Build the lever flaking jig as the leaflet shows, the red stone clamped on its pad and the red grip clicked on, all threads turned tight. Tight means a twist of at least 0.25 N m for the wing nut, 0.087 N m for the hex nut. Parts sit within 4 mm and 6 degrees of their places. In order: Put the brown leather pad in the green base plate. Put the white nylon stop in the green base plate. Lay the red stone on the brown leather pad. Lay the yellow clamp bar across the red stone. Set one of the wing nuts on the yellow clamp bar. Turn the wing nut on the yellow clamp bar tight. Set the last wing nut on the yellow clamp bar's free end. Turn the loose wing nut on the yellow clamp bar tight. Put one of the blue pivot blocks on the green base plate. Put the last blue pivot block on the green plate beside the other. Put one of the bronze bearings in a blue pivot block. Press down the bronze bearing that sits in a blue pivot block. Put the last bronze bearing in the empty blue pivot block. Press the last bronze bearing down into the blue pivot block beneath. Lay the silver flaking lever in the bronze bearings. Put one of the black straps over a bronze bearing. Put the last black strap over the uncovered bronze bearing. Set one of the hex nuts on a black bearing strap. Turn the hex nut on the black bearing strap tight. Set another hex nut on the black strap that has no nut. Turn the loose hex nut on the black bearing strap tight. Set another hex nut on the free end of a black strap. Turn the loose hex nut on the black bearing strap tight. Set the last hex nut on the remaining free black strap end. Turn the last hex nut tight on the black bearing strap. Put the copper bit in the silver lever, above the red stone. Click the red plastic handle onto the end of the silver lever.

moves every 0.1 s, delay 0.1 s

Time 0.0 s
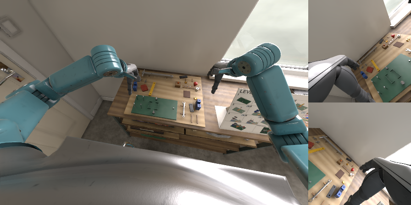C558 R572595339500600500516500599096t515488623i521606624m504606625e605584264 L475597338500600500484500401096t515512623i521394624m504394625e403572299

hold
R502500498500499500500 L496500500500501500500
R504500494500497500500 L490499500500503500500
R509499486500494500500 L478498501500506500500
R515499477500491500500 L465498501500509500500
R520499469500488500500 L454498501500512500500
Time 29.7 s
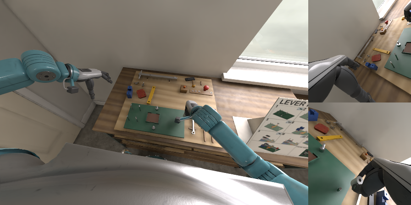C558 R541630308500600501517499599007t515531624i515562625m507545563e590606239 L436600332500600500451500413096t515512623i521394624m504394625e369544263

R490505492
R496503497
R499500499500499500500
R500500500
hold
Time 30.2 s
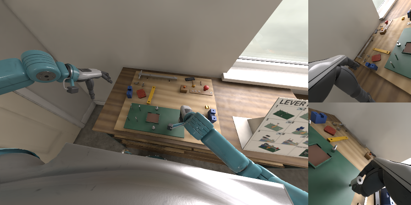C558 R537631305500600500516500599007t515531624i515562625m507545563e588607238 L436600332500600500451500413096t515512623i521394624m504394625e369544263

hold
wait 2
R500501500
R501503501
R501505501500500501500
R501506501
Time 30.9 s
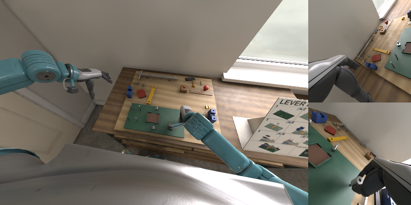C558 R537632306500600500516500599007t515531624i515562625m507545563e589606237 L436600332500600500451500413096t515512623i521394624m504394625e369544263

R500506500
R500506500
R500506499
R500506500
R500506500
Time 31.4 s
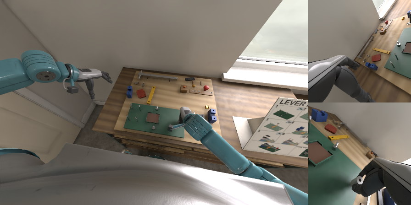C558 R537635305499600500516500599007t515531624i515562625m507545563e589607236 L436600332500600500451500413096t515512623i521394624m504394625e369544263

R500506500
R500506500
R500506500e502499500
R500504500e502499500
Re501499500
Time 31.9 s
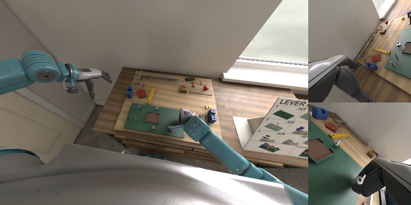C557 R537638306499600501516500599007t515531624i515562625m507545563e590607235 L436600332500600500451500413096t515512623i521394624m504394625e369544263

R500500500
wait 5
Rt502512497i502489497
Rt500502500i500498500
Rt500499500i500501500
Rt500499500i500501500
Rt500498500i500502500
Rt500498500i500502500
Rt500494500i500507500m500500502
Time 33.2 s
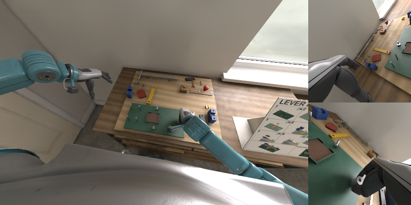C558 R537638306499600500516500599012t515528624i515565626m507545563e590607235 L436600332500600500451500413096t515512623i521394624m504394625e369544263

Ri500505500m500497504
Rm500498507
Rm500499507
Rm500501506
Rm500500502
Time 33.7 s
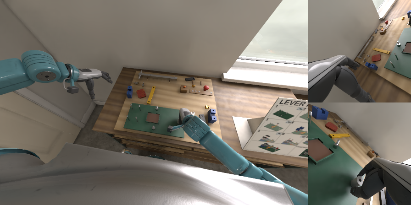C558 R537638306499600500516500599018t515523624i515570626m507542570e590607235 L436600332500600500451500413096t515512623i521394624m504394625e369544263

Rm500501502
hold
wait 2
R500498500
R500494500
R500487500
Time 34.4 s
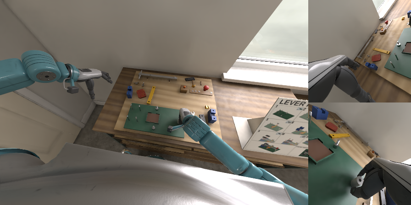C558 R537638306499600500516500599019t515523624i515571626m507543574e589607236 L436600332500600500451500413096t515512623i521394624m504394625e369544263

R500479500
R500476500
R500481500500501500500
R500487500
hold
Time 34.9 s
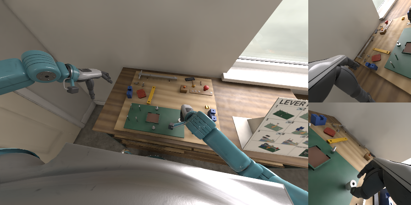C558 R537628306499600501517500599019t515523624i515571626m507543574e588606239 L436600332500600500451500413096t515512623i521394624m504394625e369544263

hold
hold
hold
R500500500 Li499500500m500513500
Li497500500m500539491
Li495500500m501556468
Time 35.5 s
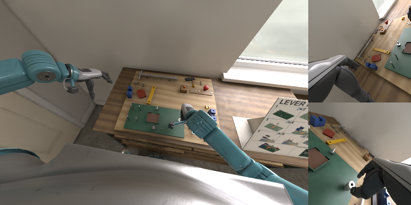C558 R537627306499600501517500599019t515523624i515571626m507543574e588606239 L436600332500600500451500413094t515512623i520394624m504411624e369544263

Li495500500m502546454
Lm502523460
Lm501506479
hold
hold
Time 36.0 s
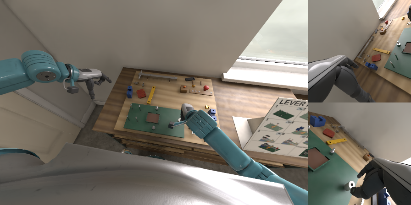C558 R537627306499600501517500599019t515523624i515571626m507543574e588606239 L436600332500600500451500413072t515512623i515395624m506457575e369544263

hold
R504496500500499500500 L504503503500502500500t500499500i500504501
R510492500500498500500 L510506507500505500500t500494502i500512502
R521487501500495500500 L519512514500509500500t500489501i500517501
R532482502500493500500 L527518519500513500500t500485501
R540478502500492500500 L534522524500516500500i500504500
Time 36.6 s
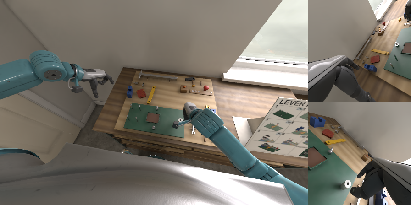C557 R544623306499600501512499599019t515523624i515571626m507543574e596603239 L442603336500600500443500418056t515504625i515409625m506457575e374558270

R545475501500491500500 L538524526500518500500t500496500i500506500m500500499
R547475501500491500500e546467489 L540525527500519500500t500482500i501521499m500500497
R547475501500491499500 L539525527501518500500t500498500i500502500m500500499
R546475501500490499500 L539525528501518500500i500493500m500500501
R545475501499490500500 L538524527501518500500
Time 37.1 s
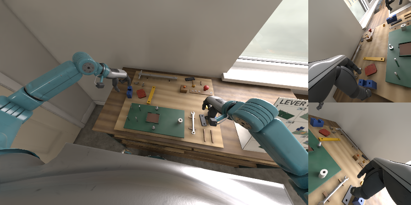C558 R567610306500600501495499600019t515523624i515571626m507543574e619585232 L462616350500600500419500441036t515489625i515421625m506457573e394576287

R542477501499492500500 L535523524500517500500
R537480501500493500500 L530522521501515500500
R526486501500495500500 L520518515501510500500
R516491500500497500500 L510514508501505500500
R507496500500498500500 L503507503
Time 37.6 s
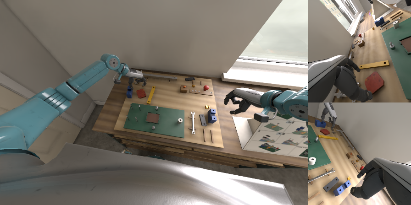C558 R586600307500600500482500598019t515523624i515571626m507543574e629570224 L477627360500600500407500463045t515494625i515412625m506457574e411580297

hold
L500500500
hold
R500500500
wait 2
L500505499
L500510498
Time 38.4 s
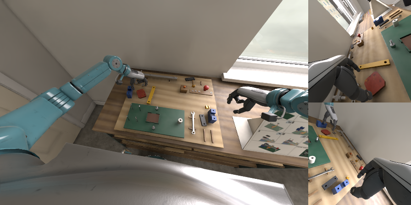C558 R587599307500600500481500598019t515523624i515571626m507543574e629569224 L477628361500600500407500464045t515494625i515412625m506457574e412580297

L501518496
L502524494
L502525495
L501520497
L500515499
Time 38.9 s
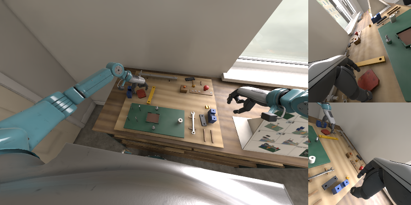C558 R587599307500600500481500598019t515523624i515571626m507543574e629569224 L478638359500600500407500464045t515494625i515412625m506457574e413584295

L500511500
L500507500
hold
hold
Lt500498500i500503500
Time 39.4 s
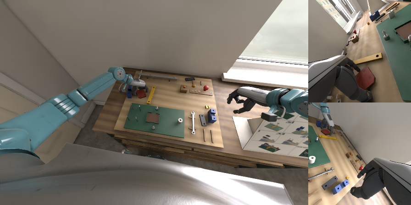C557 R587599307500600500481500598019t515523624i515571626m507543574e629569224 L478642359500600500407500464043t515494624i515414625m506457574e414585294

Lt500496500i500505500
hold
Li500505500
Lt500496500i500505500
Lt500496500i500505500
Lt500496500i500505500
Lt500496500i500505500
Lt500496500i500505500
Lt500496500i500505500
Lt500495500i500505500
Li500505500
Li500505500
Lt500496500i500501500
Li501504500
Lt501489499i502511499m500500497
Lt501482498i502518497
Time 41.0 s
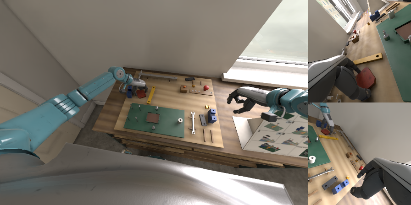C557 R587599307500600500481500598019t515523624i515571626m507543574e629569224 L478642359500600501407501464036t515489624i515420625m506457574e414585294

L499502499499501501500t501482498i502519497m500500497
L499502499t501481497i502520496m500500497
Lm500500497
Lm500500497
Li502520497m500500497
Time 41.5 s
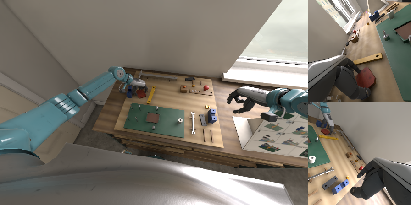C558 R587599307500600500481500598019t515523624i515571626m507543574e629569224 L478642359500600500407500464033t515487624i515422625m506457569e414585295

hold
Lm500500497
L499499499
L499494500m500500497
L500483500
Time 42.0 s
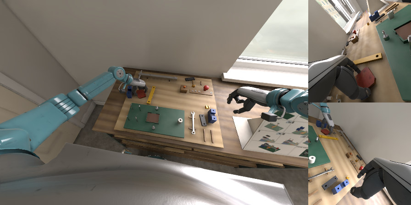C558 R587599307500600500481500598019t515523624i515571626m507543574e629569224 L478642358500600500407500464033t515487624i515422625m506456565e414585295

L500470500
L501460498500498500500m500499499
L503453494500495500500
L507459486500491500500
L510475477500486500500
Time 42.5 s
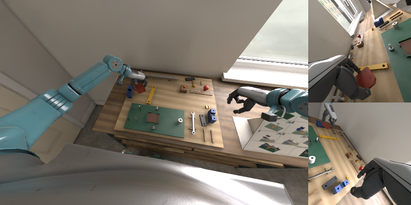C558 R587599307500600500481500598019t515523624i515571626m507543574e629569224 L479622356500600500409500458033t515487624i515422625m506456563e408580296

L512491471500482500500
L514498469500480500500
L514500469500480500500
L514500469499480500500
L514500470499480500500
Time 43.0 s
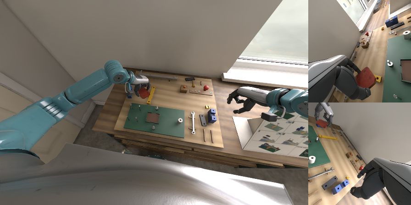C558 R587599307500600500481500598019t515523624i515571626m507543574e629569224 L486620340499600500429499430033t515487624i515422625m506455563e407586289

L514500470500480499500
L514500469500481500500e515516492
L514500469500481500500
L514500470500480500500
L514500470500480500500
